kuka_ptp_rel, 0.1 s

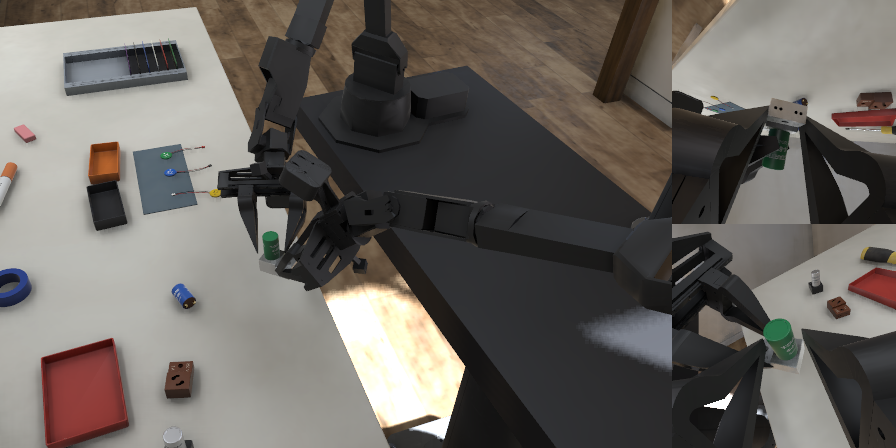R joints 33 13 130 122 38 38, 388 -135 114, 35 83 -43, 91 -40 -5, 35. L joints 66 41 70 -31 29 38, 375 -112 99, 50 -52 -70, 75 66 4, 29. Camera 559 423 669, -32 -67 -66, -91 41 3

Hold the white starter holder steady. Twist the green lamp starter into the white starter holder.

R: PTP_REL {A1 -0.41, A2 -0.34, A3 0.63, A4 -0.48, A5 0.02, A6 0.01}
R: GRIP(35.7)
L: GRIP(18.9)
